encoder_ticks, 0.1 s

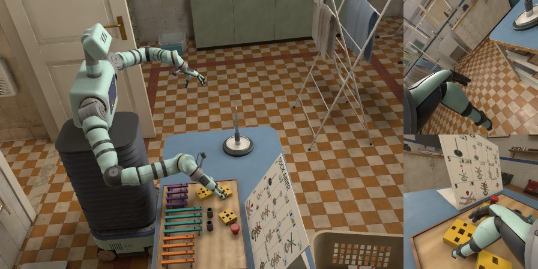R joints 26 61 -19 90 43 -67 124, 591 -476 43, 51 24 -82, 41 -91 -1, 70, tips 13 -2 105, 20 80 106, 6 81 105. L joints 50 66 -33 122 80 -101 88, 505 241 150, 0 0 -100, -100 0 0, 81, tips 13 10 103, 18 -89 104, 3 -90 105. Torso joints 223. Base. Camera 599 -1639 1256, -4 79 -61, 99 -3 -10
2346,2746,1831,3067,2532,1284,3462,70,13,-2,105,20,80,106,6,81,105,2613,2794,1670,3434,2963,900,3051,81,13,10,103,18,-89,104,3,-90,105,223,0,0,2048

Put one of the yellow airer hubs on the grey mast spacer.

2361,2719,1818,3035,2504,1301,3456,65,13,2,105,20,75,106,6,75,105,2613,2795,1671,3435,2963,900,3051,81,13,10,103,18,-89,104,3,-90,105,223,0,0,2048
